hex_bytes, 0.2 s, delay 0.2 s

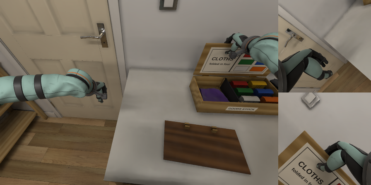R 402 303 560, 3 84 55, 5 -55 84, 22, tips 13 22 105, 17 56 105, 3 57 105. L -171 443 385, 0 100 0, -10 0 -99, 22, tips 13 -22 104, 18 -57 105, 3 -56 105. Base. Head 5 38. Camera 566, -1 73 68, 100 1 0

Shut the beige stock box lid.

8017987CC800800800BB0800800800800800800800800800800800800800800800BA1800800800800800800800800800800800800800800
